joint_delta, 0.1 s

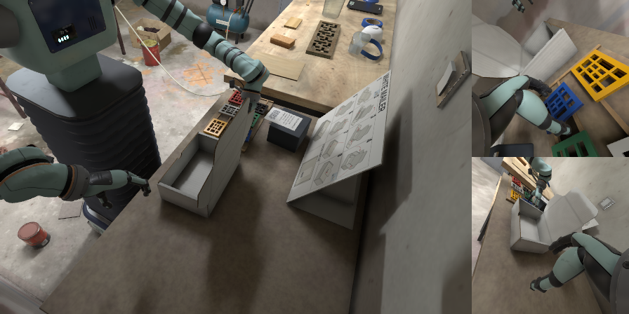R joints 22 47 -4 104 104 -91 -6, 467 -271 152, 8 12 -99, 56 82 14, 66, tips 13 0 104, 17 79 105, 3 79 105. L joints 42 35 -33 71 101 -81 -33, 525 170 26, 0 0 -100, -25 97 0, 70, tips 13 2 104, 18 -81 105, 4 -80 105. Torso joints 324. Base. Camera 810 -451 665, -28 60 -75, 87 49 6

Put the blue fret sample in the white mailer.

R501499499498500500500500t500500500i500500500m500500500 L500498499497498500500497t500497500i500502500m500503501 B500500500
